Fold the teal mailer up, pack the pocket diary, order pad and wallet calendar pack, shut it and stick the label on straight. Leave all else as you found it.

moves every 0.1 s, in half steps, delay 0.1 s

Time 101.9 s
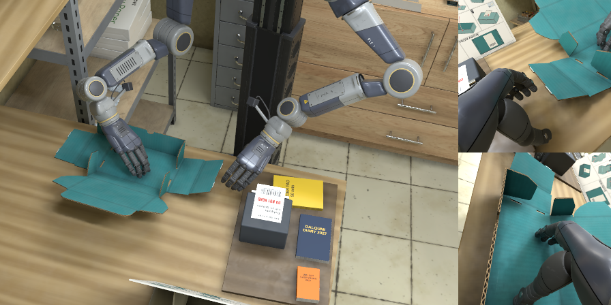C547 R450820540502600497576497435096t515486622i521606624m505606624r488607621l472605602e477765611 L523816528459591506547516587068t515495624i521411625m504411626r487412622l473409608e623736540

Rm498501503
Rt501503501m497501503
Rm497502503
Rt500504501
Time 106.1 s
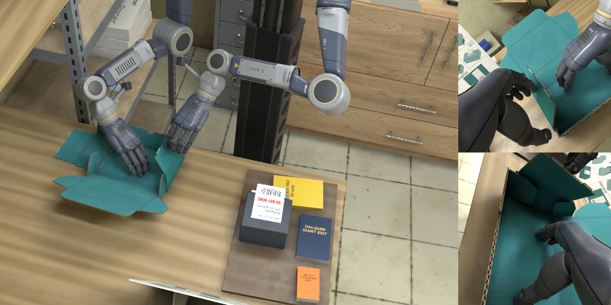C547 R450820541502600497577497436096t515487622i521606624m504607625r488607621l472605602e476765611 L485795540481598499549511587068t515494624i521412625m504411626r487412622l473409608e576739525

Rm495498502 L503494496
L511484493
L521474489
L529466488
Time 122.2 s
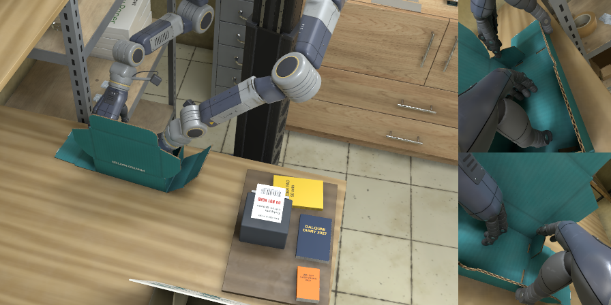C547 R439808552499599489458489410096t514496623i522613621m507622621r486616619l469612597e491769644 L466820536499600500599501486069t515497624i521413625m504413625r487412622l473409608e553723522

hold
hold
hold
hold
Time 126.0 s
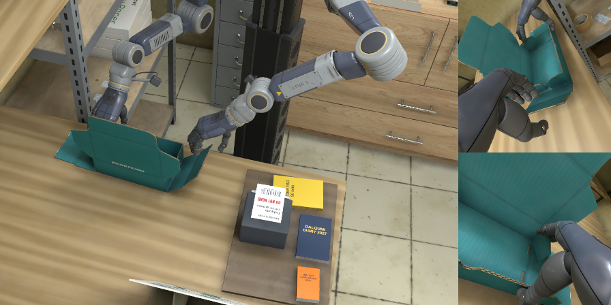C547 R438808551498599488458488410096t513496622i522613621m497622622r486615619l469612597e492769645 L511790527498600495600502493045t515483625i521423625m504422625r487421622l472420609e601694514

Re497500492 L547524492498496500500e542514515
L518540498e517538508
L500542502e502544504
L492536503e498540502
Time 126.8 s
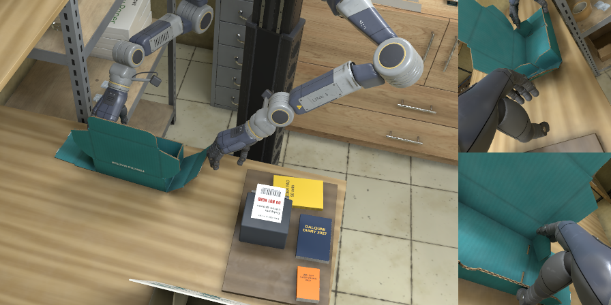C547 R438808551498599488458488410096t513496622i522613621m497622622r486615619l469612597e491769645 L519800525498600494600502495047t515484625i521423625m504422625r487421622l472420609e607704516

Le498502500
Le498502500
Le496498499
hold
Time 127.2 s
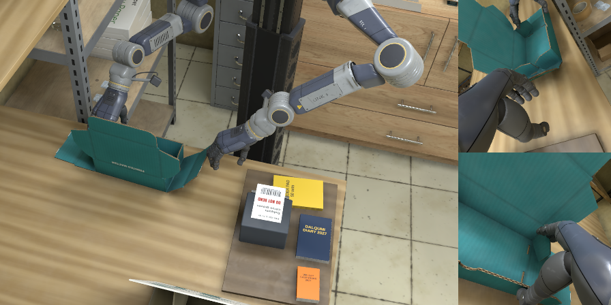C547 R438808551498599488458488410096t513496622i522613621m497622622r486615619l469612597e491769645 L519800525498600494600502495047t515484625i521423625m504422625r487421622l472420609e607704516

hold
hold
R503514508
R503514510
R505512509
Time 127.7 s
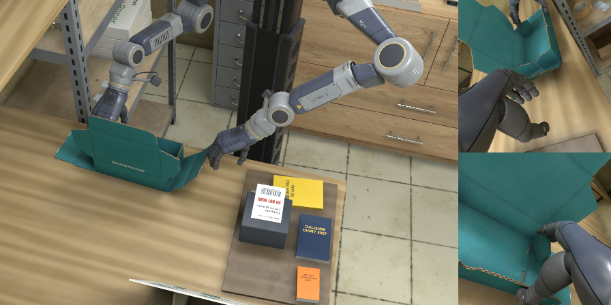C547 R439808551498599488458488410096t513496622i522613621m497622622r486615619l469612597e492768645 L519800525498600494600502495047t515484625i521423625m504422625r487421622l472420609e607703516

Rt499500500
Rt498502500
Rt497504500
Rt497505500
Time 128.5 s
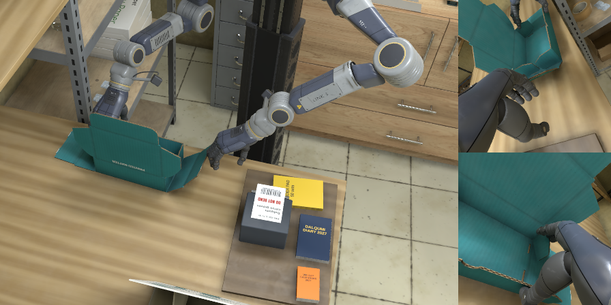C547 R439808551498599488458488410096t510499621i522613621m496621622r486615619l469612597e492768646 L519800525498600494600502495047t515484625i521423625m504422625r487421622l472420609e607703516

Rt501501500 L492500503
L479500507
L465496513
L458488516500504500500e466508490
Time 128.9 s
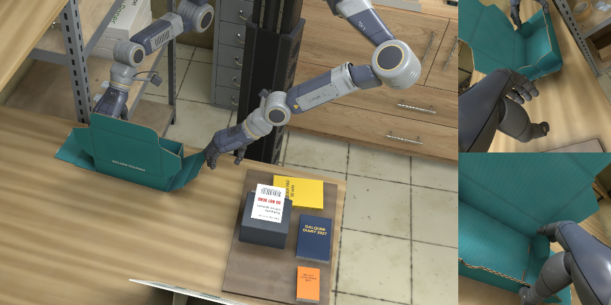C547 R439808551498599488458488410096t511499621i522613621m497622622r486615619l469612597e492768646 L514800526498600494600502495046t515484625i521423625m504422625r487421622l472420609e605706516

L454482516498508500500e452490484
L451478514498510498500e445474481
L451478514500510498500m500500501
L451480514500510500500
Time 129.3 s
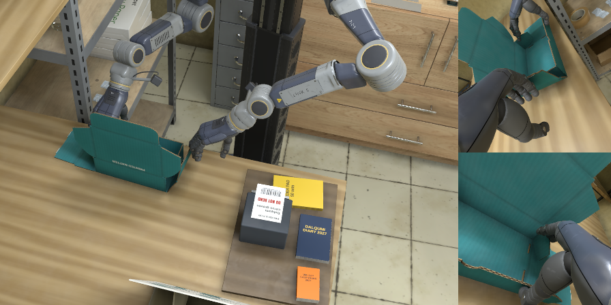C547 R439808551498599488458488410096t511499621i522613621m496622622r486615619l469612597e492768646 L504796529498600493599501488047t515484625i521423625m504422625r487421622l472420609e593702512

L451486514501512504500
L451496514501512506500
L451504514501512506500e447496497
L451506514503512506500e456510500
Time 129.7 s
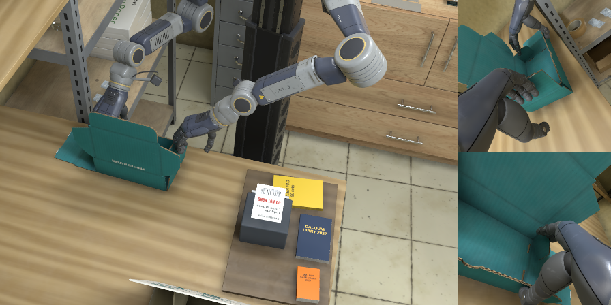C547 R439808551498599488458488410096t511499621i522613621m496622622r486615619l469612597e492769646 L493795532494600494598504479046t515484625i521423625m504423626r487421622l472420609e581699511

L453510514503512510500e476534503
L459520513504510516500e503564508
L467530510504508518500e526594517
L475540507505506520500m501498500e541620533
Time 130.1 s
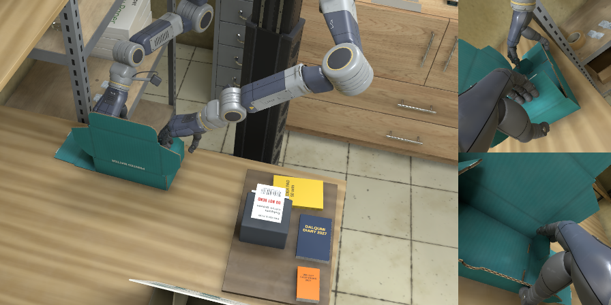C547 R439808551498599488458488410096t511499621i522613621m497622622r486615619l469612597e492768646 L484799535484599498595515472045t515484625i521426625m504423626r487421622l472420609e581712513

L479546507504502516500i500496501e531610538
L485544506501500504500i500495501
L488540504497500492500i500495501m500499500
L490536503494500485500m499500500
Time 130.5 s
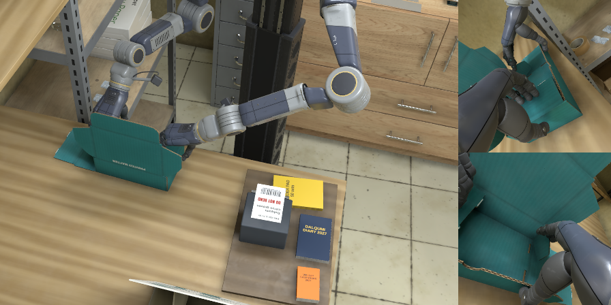C547 R439808551498599488458488410096t511499621i522613621m497622622r486615619l469612597e492769646 L480808536480598500594519472047t515484625i521421626m505422625r487421622l472420609e581726518

L492528501491500479500i500500499m499500500
L494520501491500479500i500502500
L496512501494500485500
L500506500i500501500
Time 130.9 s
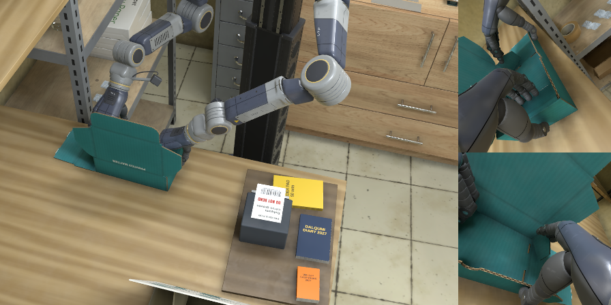C547 R439808551498599488458488410096t511499621i522613621m497622622r486615619l469612597e492769646 L479813536494600495596505471048t515484625i521422626m504421625r487421622l472420609e567716515

Lm500501500
hold
hold
L502502500t500498500m500501500r500502500l500501500
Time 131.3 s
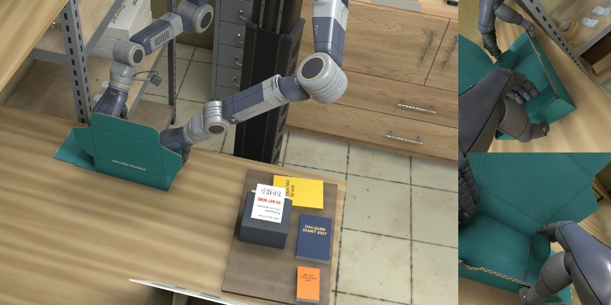C547 R439808551498599488458488410096t511499621i522613621m497622622r486615619l469612597e492769646 L479813536494600495596504471048t515484625i521421625m504421625r487421622l472420609e566716515

L502504500500498498500t500495500r500505500l500510500e498504502
L502504500t500495500i499500500r500505500e498504502
L502504500498500496500t500495500i499500500m500501500r500506500l500504500e502508502
L504506499t500495500i500500501m501500500r500506500l500502500
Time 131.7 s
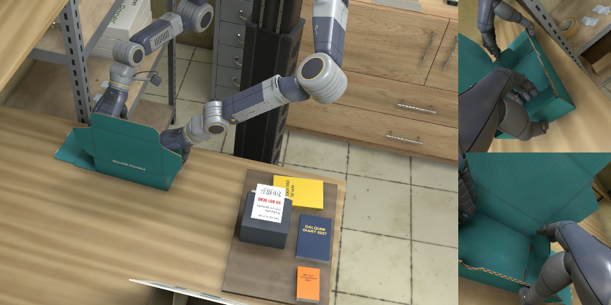C547 R439808551498599488458488410096t511499621i522613621m497622622r486615619l469612597e492768646 L480814535496600494596502472043t515479625i521421625m504421625r487426622l472428609e567717515

L504506501t500495500i501500500m501500500r500501500
L504506499500500498500t500493498i500504499m500502499l500497500e504510503
L504506499i500504499r500499499
L504506499500500498500t500494499i500505500m499504500r500502499l500498500
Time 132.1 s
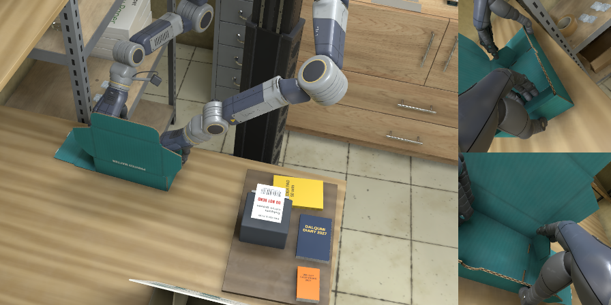C547 R439808551498599488458488410096t511499621i522613621m497622622r486615619l469612597e492768646 L480815535497600494596501471037t515474624i521423625m504423625r487427622l472426609e568719516

L504506499t500496499m500503500
L504504501i500504500
L504504501t500496499i500504499m500503499l500502500
Lt500495499i500505499r501502500
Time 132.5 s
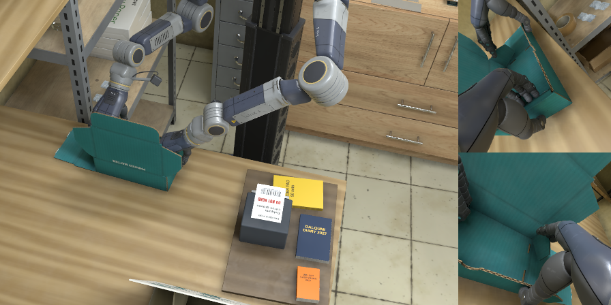C547 R439808551498599488458488410096t511499621i522613621m497622622r486615619l469612597e492768646 L481816535497600494596501471032t515472623i521425625m504425625r487428621l472426609e568719516

L502502500
L502502500t501494499i500504500m500502500
Lt501494499i500505500m500502500r500502500
Lt501493498i500505499m500503500r500503500l500501500
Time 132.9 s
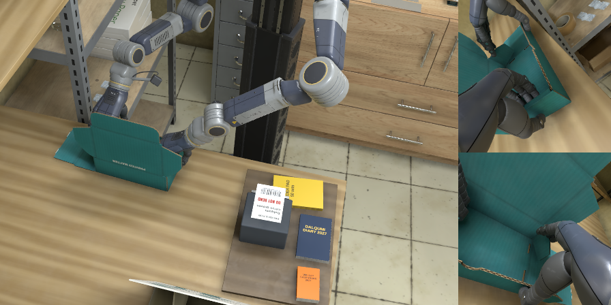C547 R439808551498599488458488410096t511499621i522613621m497622622r486615619l469612597e492768646 L481816535498600494596500471027t515469623i521427625m504427624r488429621l472428609e568719516

L500500502t501492498i500506499m500504500l500502500
Lt501490498i500507499r500503499
Lm500503499r500504499
Lt501488497i499506499m500503499l501501500
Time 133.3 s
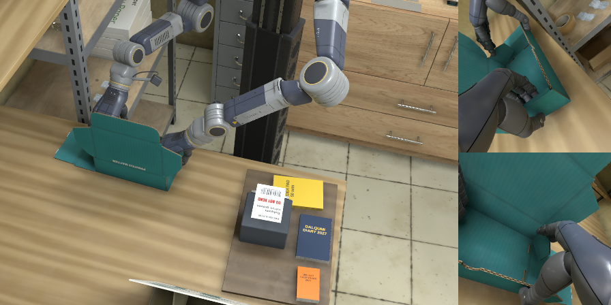C547 R439808551498599488458488410096t511499621i522613621m497622622r486615619l469612597e492768646 L482816535498600494596500471022t516468623i521431625m504430624r488432621l472429609e568719516

Lt501487496i499507498m500504499l501502500
Lt501486496
Lt501488497i500506499l500502500
Lt501491498i500504500m500501500
Lt501494499i500502500r500500501
Lt500497499i500501500m500500501r500499501
Lt501490497i500504499m500502500r500502500
Lt502478492i500511497m500505498r500503499
L500500502t503477491m500506498r500504499
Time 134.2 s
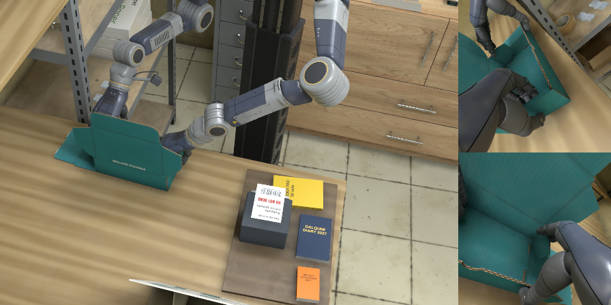C547 R439808551498599488458488410096t511499621i522613621m497622622r486615619l469612597e492768646 L482816535498600494596500471020t516467623i521432625m504432625r488433621l473432609e568719516

L502500500t503475491i500512497m501507498l500501500
L504500499t503475490i499513496
L504498499t502475490i499514496m500507498r500504499l500502500
Lt502474489i499515496m500509497
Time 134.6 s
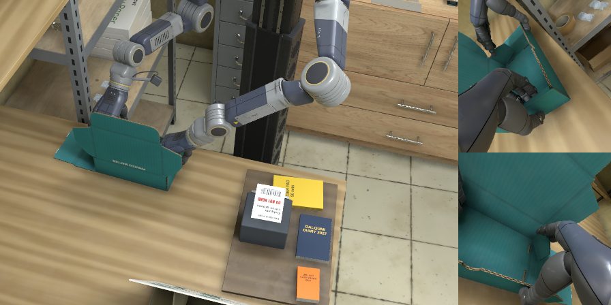C547 R439808551498599488458488410096t511499621i522613621m497622622r486615619l469612597e492768646 L482816535497600494596501471017t516465623i521432625m504432625r487433621l473433609e569719516

L504498499i500516496
L506498499t503473488i500517495m501510497r501505499l500501500
L506498499t503472487i499518494m500511496
L506498499t503471487i499519494l500501500
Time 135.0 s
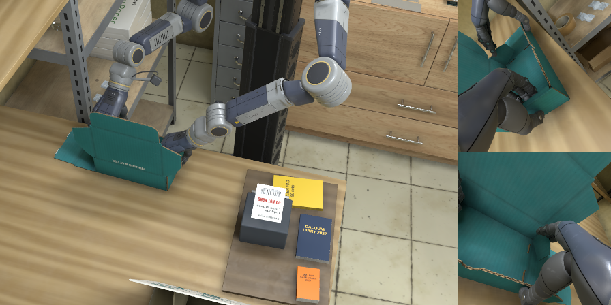C547 R438808551498599488458488410096t511499621i522613621m497622622r486615619l469612597e492768646 L483815535497600494596501471016t516464623i521432625m504432625r488433622l472434609e570719516

hold
L506498499m501511496r500506498l500501500
hold
Li499515495m501509497r500503499l500502500
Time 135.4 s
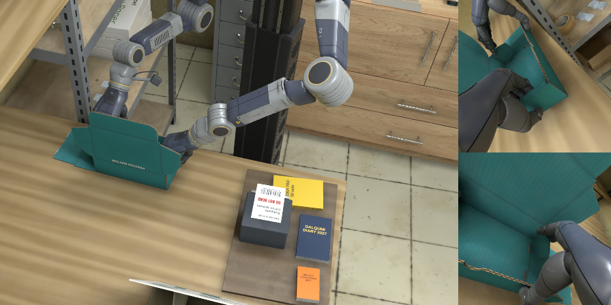C547 R439808551498599488458488410096t511499621i522613621m496622622r486615619l469612597e492768646 L484815534497600494596501471004t516457621i521438624m504438623r488437621l472435609e571719515

Rt500500499 L498500502
Rt501502500
Rt501504500 Lt503477489i499515495m500509497l500502500
Rt501505500
Rt501505500
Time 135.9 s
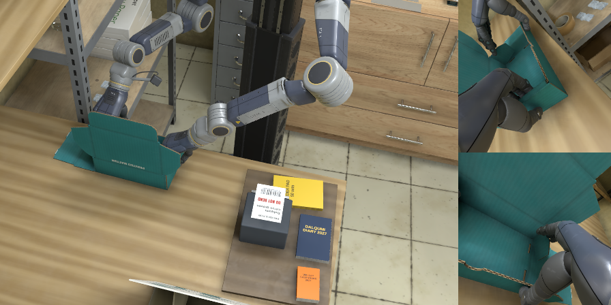C547 R439808551498599488458488410096t511500621i522613621m496622622r486615619l469612597e492768646 L484815534498600494596500471004t516458622i520439624m504439624r488437620l472437610e571719515

Lt503475488i500516494m500510496r500503499l501503499
hold
hold
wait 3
L500498498
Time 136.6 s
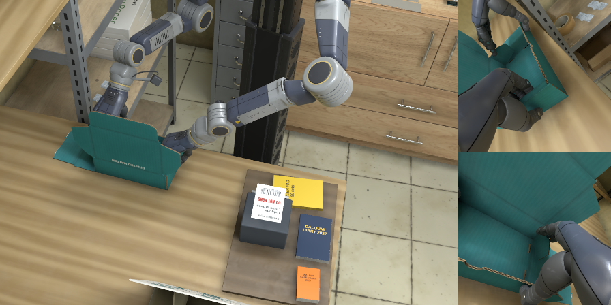C547 R439808552498599488458488410096t512501621i522613621m496622622r486615619l469612597e492768646 L483815535498600494596500471004t516458623i521440624m503439624r488438620l472439609e570719515

hold
hold
L500504500498498496500
L500508500497498490500
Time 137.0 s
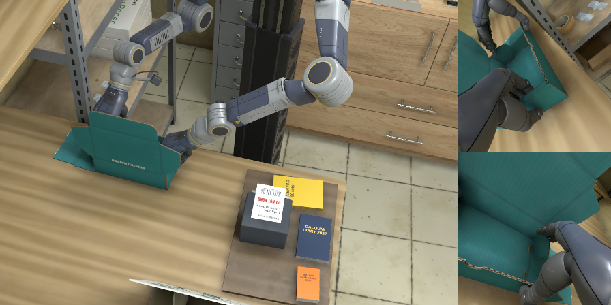C547 R439808552498599488458488410096t512501621i522613621m496622622r486615619l469612597e492768646 L484815534499600493596499471004t515458623i521440624m503439624r488438620l472438609e569718515

L498510500496500488500
L498512500494500489500
R502512504 L498512500494498489500
L498516500496498488500i499514494l499500500
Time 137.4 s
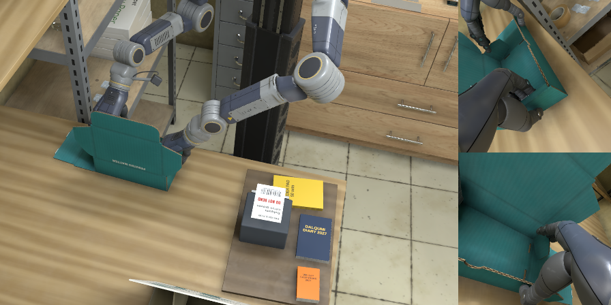C547 R439808552498599488458488410096t512502621i522613621m496622622r486615619l469612597e492768646 L483816534507599490596490472004t516459623i521440624m503440623r488439620l473440609e563716516

L500516500497500492500
Lt504470484i499514495m501506499r500501500l500501500
hold
hold
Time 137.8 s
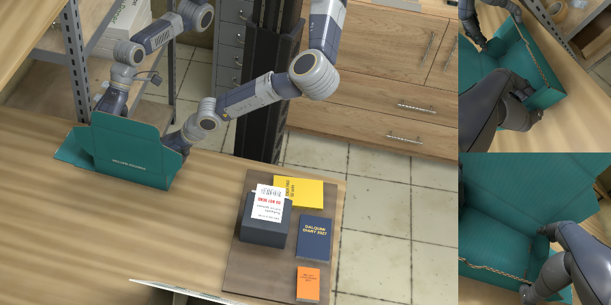C547 R439808552498599488458488410096t512502621i522613621m496622622r486615619l469612597e492768646 L483817534510599489595487472004t516459623i521440624m504440624r488439620l472440609e562715516

Lt504473486i500513495m500506498
L502514500502500500500t501487495i500506498m500503499
L502512500502500502500t500501500i499500500m500500499r500499500l500499500
L502512500502500504500t500502500i499498500m500498500r500498500l500498500
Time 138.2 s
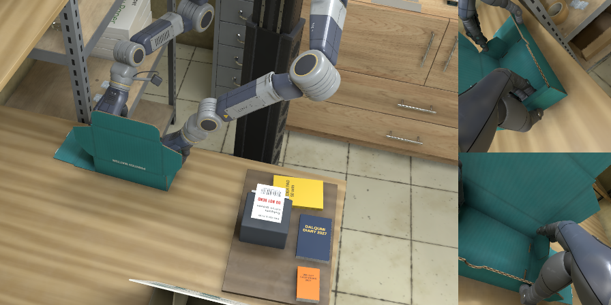C547 R439808552498599488458488410096t512502621i522613621m496622622r486615619l469612597e492768646 L483817534509599490595489472005t515460623i521440624m504440624r488439620l473440609e563716516

L504508499503500506500t500502500i500497500m500497500r500496500l500496500
L504500499501500506500t500503500i500496500m500496500r500496500l500495500
L502496502501500506500t500509501i500494501m500494501r500496501l500493500
L502496502503500506500t500510501i500494501m500495501r500498501l500494500
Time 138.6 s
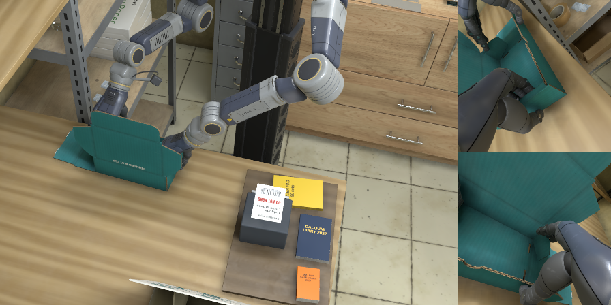C547 R439808552498599488458488410096t512501621i522613621m496621622r486615619l469612597e492768646 L484818534504599491596493472014t515464623i520435624m504435624r488435620l473435609e566718516

L500494502503500506500i501497501m500498502
L496492501503500506500t500504500i501501500m500501501r500499501
L496490501503500506500t500502500i500502500
L498488502501500506500m500501500
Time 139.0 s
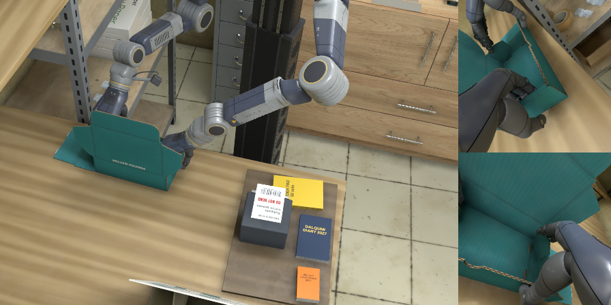C547 R439808552498599488458488410096t512501621i522613621m496621622r486615619l469612597e492768646 L483816534500600493596498472024t515472624i521433625m504433625r488433622l473431609e569719516

L499476504501500504500
L500460502
L500448500
L502444500t500501500
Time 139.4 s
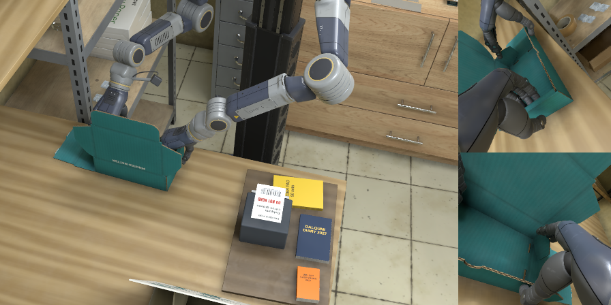C547 R439808552498599488458488410096t512501621i522613621m496621622r486615619l469612597e492768646 L483808534498600493596500472024t515472624i521434625m504433625r488433622l473431609e571714514

L514458498499500496500e507460489
L524480495497500490500e503464492
L522498495497500490500
L514510498499500494500
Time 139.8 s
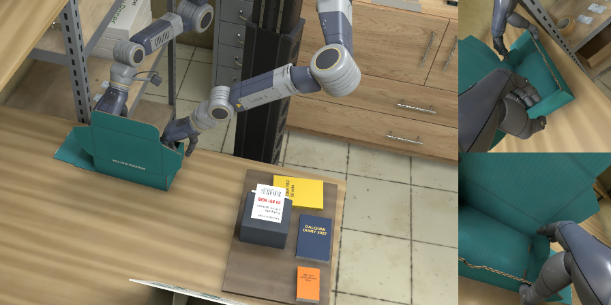C547 R439808552498599488458488410096t512502621i522613621m496621622r486615619l469612597e492769646 L487802533503600491596495472025t515473624i521434625m504433625r488433622l473431609e572707512

L508518499499500496500
L504520499
L506526499
L508530499i501497501
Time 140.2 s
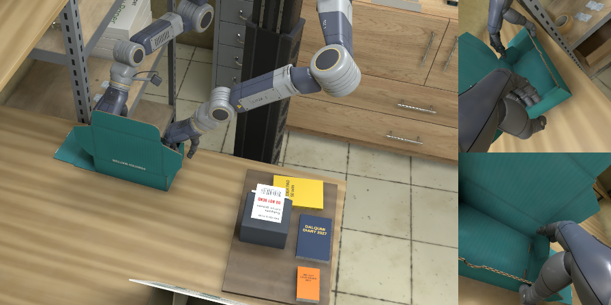C547 R439808552498599488458488410096t512502621i522613621m496621622r486615619l469612597e492768646 L487804534503600492596495472023t515473624i520437624m504435625r488433622l473431609e572709512

L512530496i501495502
Li501494503m500497501
Li501493503
Li501492503
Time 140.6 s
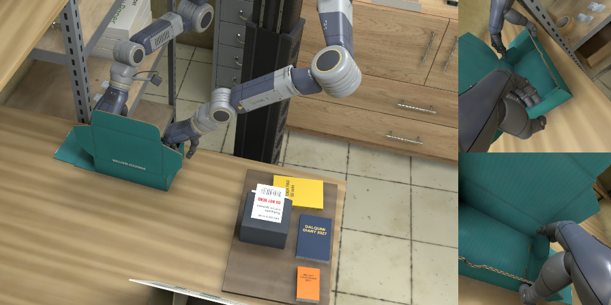C547 R439808552498599488458488410096t512502621i522613621m496621622r486615619l469612597e492769646 L487804533502600492596496472022t515473624i521437623m504435625r488433622l473431609e573709512

Li501491503m500496501
Li501490504
Li501490504
Li501489504
Li501488503m500498501
R500508502t500501500i500501499m500494502 Li501486503m500498501l500499500
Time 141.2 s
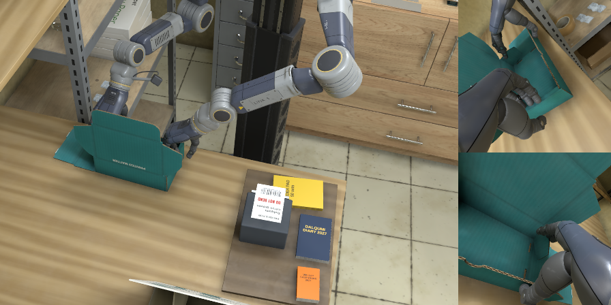C547 R439808552498599488458488410096t512502621i522613621m496621622r486615619l469612597e492769646 L487804533501600492596497472024t515473624i521437625m504432625r488433622l473431609e573709512

R500504502t500501500i500501500m500499500r501500500
R501496504t500498500m499500500r499500500 Li501485503
R501488504t500497500i500501499m500499500r499500500 Li501484503
R500480502t500491502i500498501m502496502r501498501l501498501
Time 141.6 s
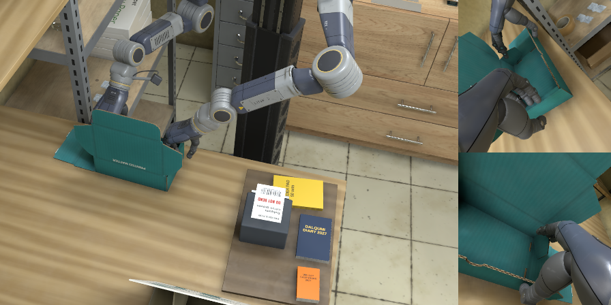C547 R439808553500599490458491410096t512502621i522613621m496622622r485614619l469612597e492769645 L487804533501600493596497472024t515473624i521436625m504432625r488433622l473430609e573709512

R498470502t502487502i499496502m505491503r502496501l502496503 Li501483503
R499464506i499495503m506489503r502494502l502495503 L510526499497500494500
R499456506i499495502m504490502 L508514499498500496500i501482503
R497452506500494498500t501498500m503494501r501497501l501497502 L504502499500500498500m500501500
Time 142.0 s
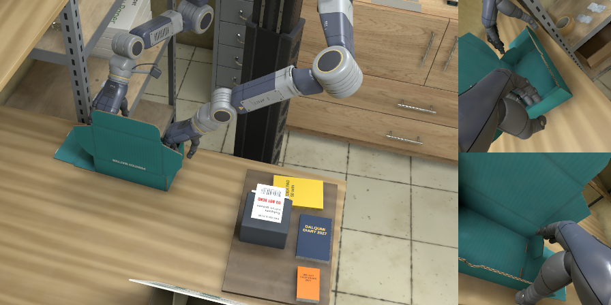C547 R439801554500600490458491410096t514489623i521608623m502612625r487610621l471607600e491769644 L487803533501600492596497472026t515473624i521434625m504430626r488433622l473430609e574709512

R495448509499486496500t501499500 L496492502500500500500i501484502
R495450509499482496500m501498500r500499500 L485490506498502502500m500502499e490492499
R497458508499478494500i500499500r500499500l501499501 L475496509501502506500i500504499e482502502
R499468506499480494500 L479514509i499512498e485518506
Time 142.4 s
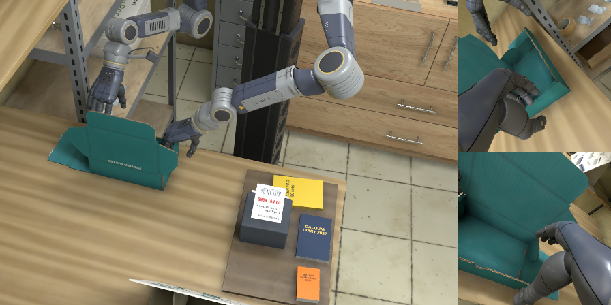C547 R438790555504599490468492406096t515488623i521607624m504607625r487607621l471605602e490770637 L485802533500600493596498471033t515473624i522418628m504432625r488433622l473430609e573709512

R499478504498486496500 L489534506i499513498
R500490502500492498500 L498542502498500502500
L506544501m500498502
R500500500 L512544500i500502500m500497504
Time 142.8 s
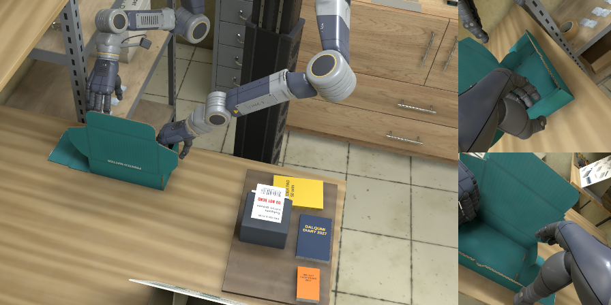C547 R438786556507599490477492403096t515488623i521606624m504606625r487607621l472604603e489769634 L481806535495600493596502471023t515473624i521432626m504439619r488433622l473430609e571714514

R500500498500500500500 L514540500i500501500m499492507
Lm500493505
Lm500498501
hold
